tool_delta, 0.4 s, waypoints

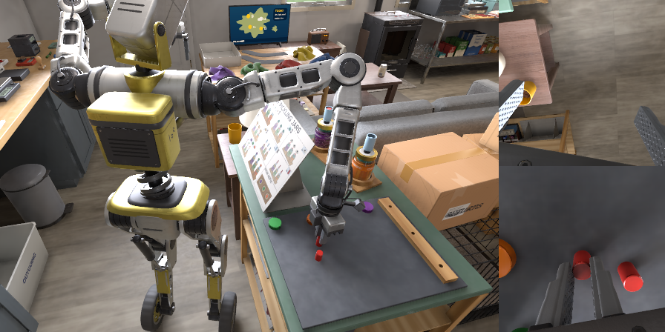R 220 704 552, 0 100 0, 27 0 -96, 18. L -302 374 1177, 0 100 0, -99 0 11, 110. Base. Camera 1530, 0 62 78, 100 -1 0

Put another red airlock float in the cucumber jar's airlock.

R503498484500500500482 B500500500
